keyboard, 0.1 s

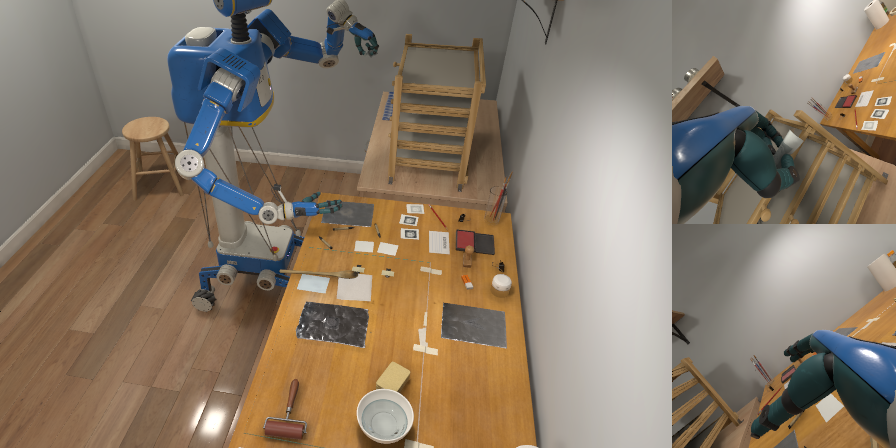R -32 1132 1518, 75 5 66, 66 -17 -73, 96, tips 15 -12 123, 21 106 124, 4 106 125. L 138 817 2074, 31 95 -8, -78 30 55, 4, tips 18 -33 106, 18 -61 108, 6 -43 73. Base. Camera 1321, 0 64 77, 100 0 0

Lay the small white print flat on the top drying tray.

B 0 2 0.0
